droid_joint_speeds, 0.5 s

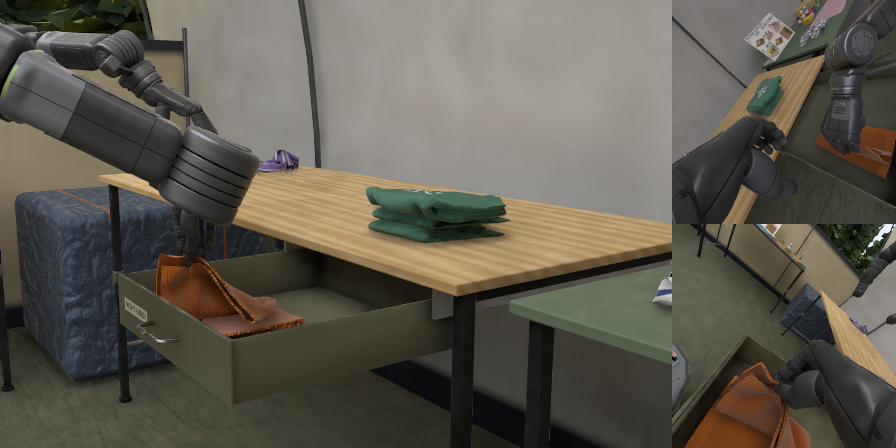R joints 63 33 -77 101 86 -48 -33, 412 18 771, 0 16 -99, 1 99 16, 0, tips 15 40 124, 21 49 125, 3 47 125, -12 47 122, -28 49 109. L joints 106 55 -99 124 69 -51 41, 456 119 938, 7 -6 -100, -79 61 -9, 50, tips 15 -14 124, 21 -79 125, 4 -80 125, -13 -80 122, -27 -82 109. Torso joints 232. Base. Camera -80 -1216 1062, 54 83 -18, 84 -55 0

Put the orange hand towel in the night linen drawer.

[0.08, -0.12, -0.07, -0.03, -0.11, -0.03, 0.17, 1.00, 0.000, 0.000, 0.000, 0.000, 0.000, 0.000, 0.000, 0.000, 0.000, 0.000, 0.000, 0.000, 0.000, 0.000, 0.000, 0.00, 0.00, 0.00, 0.00, 0.00, 0.00, 0.00, 0.48, 0.000, 0.000, 0.000, 0.000, 0.000, 0.000, 0.000, 0.000, 0.000, 0.000, 0.000, 0.000, 0.000, 0.000, 0.000, 0.001, 0.000, 0.000, 0.000]
